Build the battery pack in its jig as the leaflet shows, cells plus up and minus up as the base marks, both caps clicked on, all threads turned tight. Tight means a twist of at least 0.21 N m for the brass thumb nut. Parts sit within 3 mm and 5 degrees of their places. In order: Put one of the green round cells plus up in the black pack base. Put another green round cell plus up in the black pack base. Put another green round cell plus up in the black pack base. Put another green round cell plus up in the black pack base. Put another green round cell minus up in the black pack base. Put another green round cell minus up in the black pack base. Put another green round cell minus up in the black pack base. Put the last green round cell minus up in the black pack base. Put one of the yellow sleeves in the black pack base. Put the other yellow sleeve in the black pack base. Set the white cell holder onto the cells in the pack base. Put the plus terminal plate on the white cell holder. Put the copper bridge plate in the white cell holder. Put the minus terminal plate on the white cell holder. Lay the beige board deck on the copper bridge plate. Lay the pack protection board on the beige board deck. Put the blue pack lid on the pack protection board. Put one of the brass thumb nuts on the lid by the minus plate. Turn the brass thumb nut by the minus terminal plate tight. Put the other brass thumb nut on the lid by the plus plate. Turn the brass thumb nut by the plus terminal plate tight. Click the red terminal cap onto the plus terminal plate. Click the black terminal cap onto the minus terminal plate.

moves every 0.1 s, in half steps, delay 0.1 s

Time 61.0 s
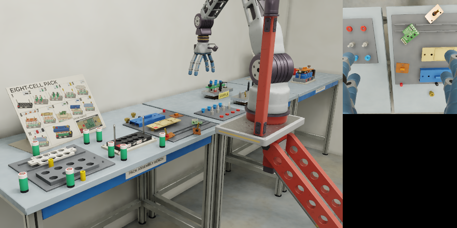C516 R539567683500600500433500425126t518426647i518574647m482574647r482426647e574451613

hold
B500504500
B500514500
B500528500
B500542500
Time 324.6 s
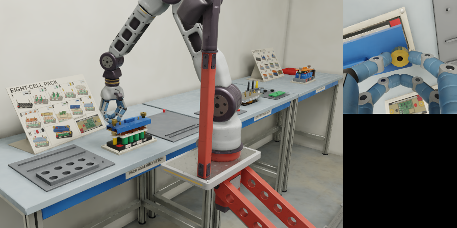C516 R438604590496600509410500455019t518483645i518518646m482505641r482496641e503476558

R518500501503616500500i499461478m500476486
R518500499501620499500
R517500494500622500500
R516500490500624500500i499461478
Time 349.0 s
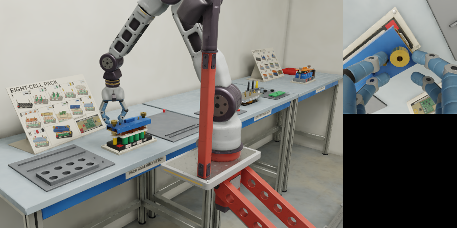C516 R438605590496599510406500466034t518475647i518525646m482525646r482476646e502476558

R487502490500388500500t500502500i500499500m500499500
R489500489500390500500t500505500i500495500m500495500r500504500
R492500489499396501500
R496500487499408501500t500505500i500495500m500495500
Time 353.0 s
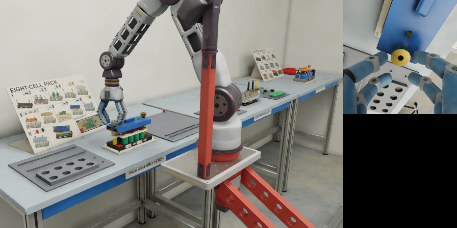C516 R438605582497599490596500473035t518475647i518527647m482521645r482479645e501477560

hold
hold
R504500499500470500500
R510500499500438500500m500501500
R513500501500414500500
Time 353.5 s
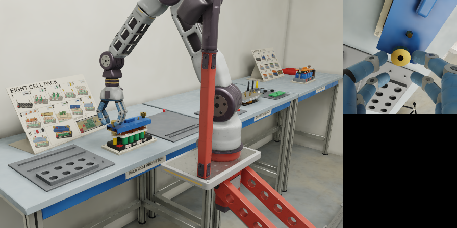C516 R438605582498599489598500480034t518475647i518525647m482524646r482476646e501477560

R514500503500398500500
R516500504500386500500
R516500507500380500500
R514500511500378500500
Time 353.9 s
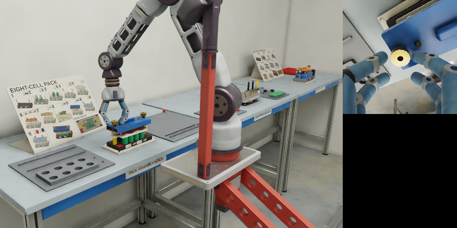C516 R442605582505599491588500548034t518475647i518525647m482525646r482476646e501477560

R510500516499376501500
R506500517497376500500
R503500517499376499500
R500500517500376500500
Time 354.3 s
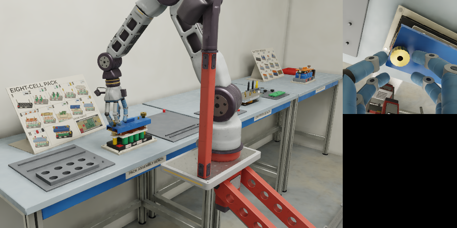C516 R444605585510599498518501598034t518475647i518525647m482525646r482476646e500477560

R496500518500376500500
R491500517500378500500
R489500514499378501500
R487498510499376501500
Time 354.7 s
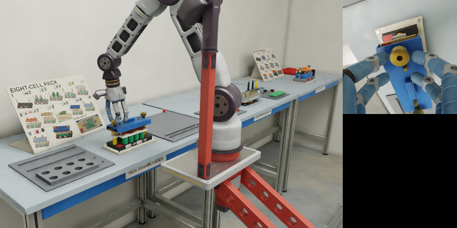C516 R443605589508599507435500576034t518475647i518525647m482525646r482476646e500477559

R484500507500376500500
R483500503500380500500
R483500500500382500500
R483500497499384501500
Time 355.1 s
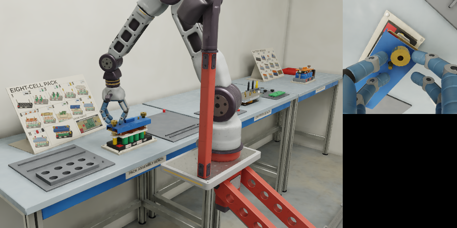C516 R440605591500599510400500499034t518475647i518525647m482525646r482476646e502476558

R484500493499386501500
R487500490500388500500
R489500489500390500500
R493502487500392500500
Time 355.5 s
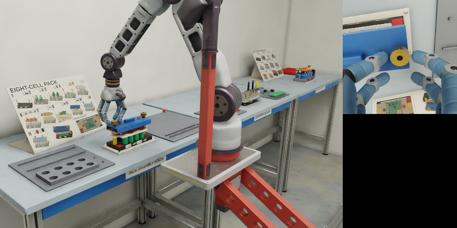C516 R436605589492599507433500426033t519476647i518525647m482525646r482476646e503476558

R494500486499392501500
R497500486499396501500t500503500i500497500m500498500r500502500
R499500487500408500500t500507500i500493500m500494500r500506500
R501500490500434500500t500510500i500490500m500491500r500509500
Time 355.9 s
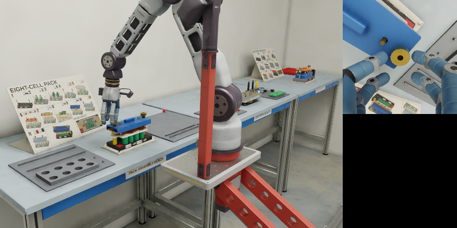C516 R435605586489599500503500400033t519476647i518525647m482525646r482476646e503476559

R500500494500466500500t500510500i500489500m500489500r500511500
Rt500504499i500494498m500496499r500504499
Rt500514493i500477490m500483492r500517492
Rt500524487i500463479m500472483r500528483
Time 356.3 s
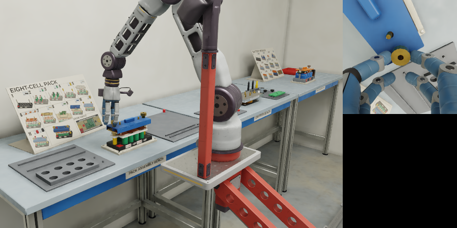C516 R435605585490599497533500406024t519482648i518521648m482515646r482486646e503476559

Rt500528485i500459476m500470481r500530481
Rt500530484i500458475m500475485r500525484
R503498500t500529485r500524486
R503500503499520499500i500458476
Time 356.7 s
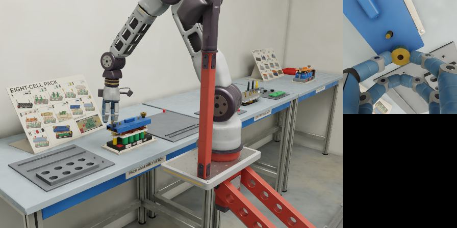C516 R435605585490599497533500405020t519483646i518519646m482505640r482495640e502476559

R503500508499546499500
R503500511501576499500
R506500514501598499500
R508500514501610499500
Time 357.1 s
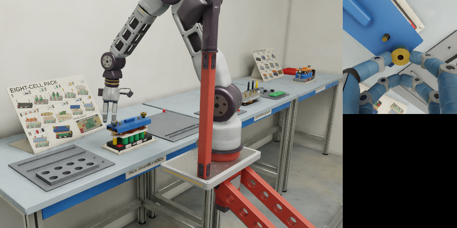C516 R435605586489599499504500400020t518483646i518519646m482505641r482495641e502476559

R511500514500614500500
R514500511501614499500
R516500510500612497500
R517500506501604499500
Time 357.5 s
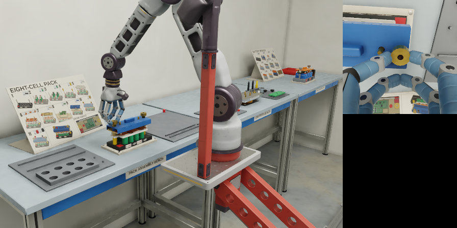C516 R436605590492599507432500427020t518483646i518519646m482505641r482495641e503476559

R516500501500592500500
R514500500500582500500
R513500499500580500500
R513500496501580499500
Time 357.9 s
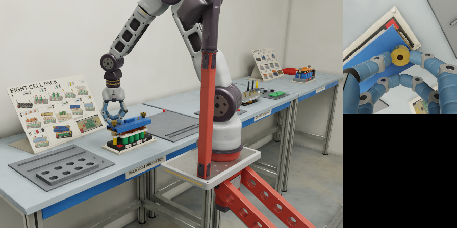C516 R439605591498599510401500484020t518483646i518519646m482505641r482495641e502476559

R511500494500580497500
R511500492499580499500
R511500492500580500500
R510500490500580500500
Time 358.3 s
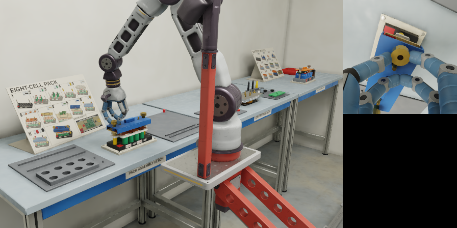C516 R442605590504599509408500539020t518483646i518519646m482505641r482495641e501477559

R507500490501580499500
R507500490501580499500
R506500489500578500500
R504500490500564500500
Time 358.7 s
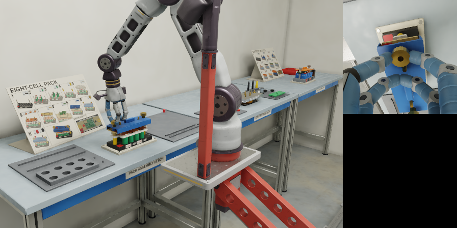C516 R444605588509599506443500582019t517484646i518519646m482505641r482495641e500477559

R503500494500544500500
R500500500500498500500i499459476r500524484
Ri499459476
Ri498459476
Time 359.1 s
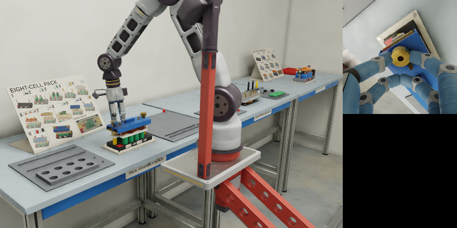C516 R444605587510599503467500595019t517484646i518519646m482505641r482495641e500477559

Ri498459476
Ri498459476
Ri498458476
R500500497500512500500i498458476
R501500496500528500500i498459476
R501500496500528500500i498459476
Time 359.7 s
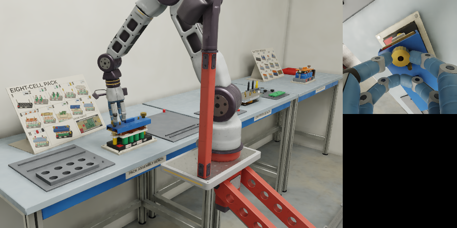C516 R444605587510599504466500594019t518484646i518519646m482505641r482495641e500477559

Ri498459476
Ri498459476
Ri498459476
Rt502525487i498462479m500478487r500522486
Rt501512495i499481493m500489495r500511495
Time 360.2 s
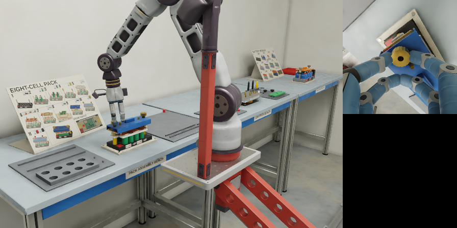C516 R444605587510599502477500597019t517484646i518519646m482505641r482495641e500477559

R500502500t500499500i500499500m500499500r500501500
Ri500501500m500501500r500499500
R500500500
Rt500500499m500500499r500500499
Rt500499500i500501500m500501500r500499500
Rt500494500i500505500m500507501r500493501
Rt501491500i500508499m500513503r500486503
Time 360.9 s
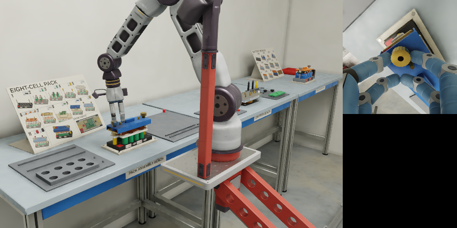C516 R444605587510599502478500597025t517481646i518522647m482508642r482493642e500477559

Ri500506500m500515504r500485504
Rt501497500i500502500m500512503r500488503
R500498500i500498500r500493502
R500482500m500504501r500496501
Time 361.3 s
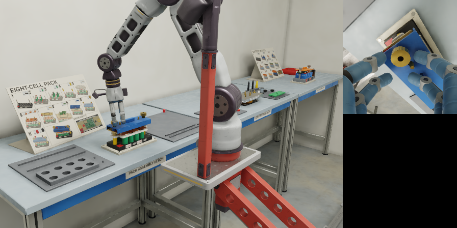C516 R444605587510599502478500597039t518473646i518528647m482522646r482479646e500477559

R500462500
R504446513r500498500
R510440533
R520456562501500496500m500501500r500499500
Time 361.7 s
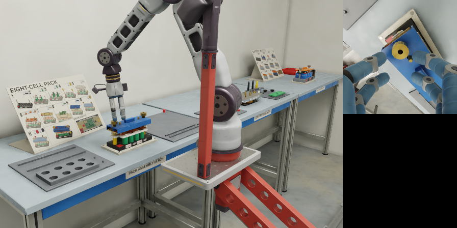C516 R444599587510599502478500597036t518474646i518526646m482525646r482475646e504475558

R530482589503498494500m500499500
R535508609501498493500t501503500i500496500m500496500r500504500
R539518616500498494500t501504500
R539526619503498494500i500496500r500505500
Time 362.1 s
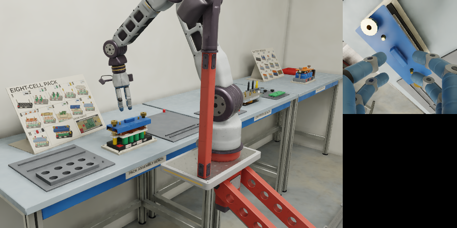C516 R450593604513599503477500597035t518474646i518526646m482525646r482474646e507475563

R539524619503498494500t500501500m500497500r500502500
R538526617503496494500t500507498i500489497m500489497r500511497
R539526619503498494500t500501500i500499500m500499500r500501500
R539526619504498493500t500503500i500496499m500496499r500505499
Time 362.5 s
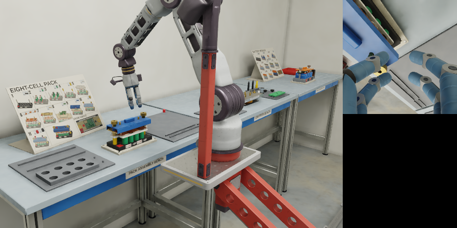C516 R459599629517599504475501597026t519478646i518520646m482519646r482480646e505480576

R539526619504498493500t500498502i500504502m500505502r500495502
R539526619503496494500t500499501i500503501m500504501
R539524619503498494500r500496501
R539526619503498494500
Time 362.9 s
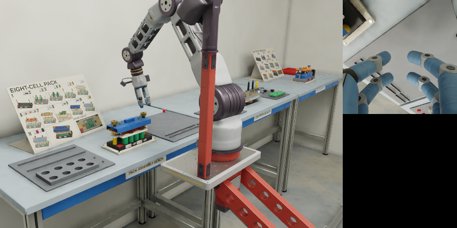C516 R468604654521598505474500596024t519480647i518520646m482519646r482481646e504488591

R538526617503498494500
R539526619503496494500
R539526619504496493500
R539524619
